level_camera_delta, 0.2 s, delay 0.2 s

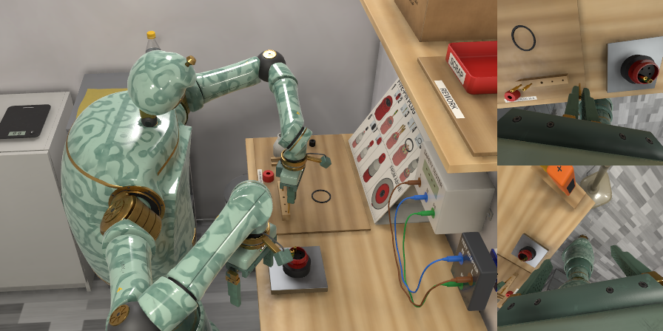R -10 904 757, 0 100 0, -55 0 -84, 110. L 100 1079 1198, -1 100 1, -30 0 -96, 7. Base. Camera 1216, -1 63 78, 100 2 0

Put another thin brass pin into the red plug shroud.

R500500500500500500500 L507478399499500500493 B500500500
